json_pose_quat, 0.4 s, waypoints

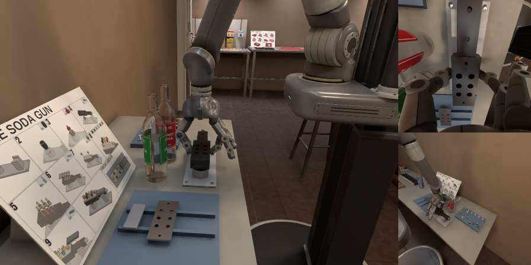R 418 122 75, -2 -1 -100, -99 -13 2, 48, tips 0 -36 175, 30 108 170, 0 36 177, -30 95 176. Base. Camera 298 879 451, 15 -91 -39, -98 -17 2
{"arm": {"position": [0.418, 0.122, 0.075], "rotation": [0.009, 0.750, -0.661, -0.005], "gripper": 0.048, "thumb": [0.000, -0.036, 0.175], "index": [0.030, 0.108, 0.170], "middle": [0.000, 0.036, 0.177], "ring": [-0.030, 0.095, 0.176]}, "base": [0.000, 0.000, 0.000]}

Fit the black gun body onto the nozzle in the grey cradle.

{"arm": {"position": [0.416, 0.123, 0.080], "rotation": [0.010, 0.751, -0.661, -0.005], "gripper": 0.034, "thumb": [0.000, -0.005, 0.164], "index": [0.030, 0.108, 0.171], "middle": [0.000, -0.013, 0.156]}, "base": [0.000, 0.000, 0.001]}
